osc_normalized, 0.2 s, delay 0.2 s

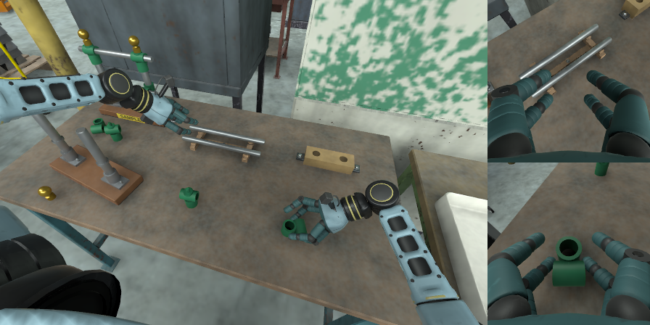R 435 22 42, -36 76 -54, 90 43 1, 58, tips 19 -37 131, 19 37 131, -19 26 131, -19 -25 131. L 562 412 173, 58 -35 -74, -52 -85 -1, 43, tips 18 30 131, 19 -30 132, -19 -30 131, -19 30 131. Base. Camera 126 33 609, 61 26 -75, 40 -92 0

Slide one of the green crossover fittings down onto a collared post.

[0.045, -0.090, 0.168, -0.004, -0.003, -0.200, -0.04, 0.000, 0.000, 0.000, 0.000, 0.000, 0.000, 0.000, 0.000, 0.000, 0.000, 0.000, 0.000, 0.000, 0.000, 0.000, 0.000, 0.000, 0.000, 0.22, 0.000, 0.000, 0.000, 0.000, 0.000, 0.000, 0.000, 0.000, 0.000, 0.000, 0.000, 0.000, 0.000, 0.000, 0.000]
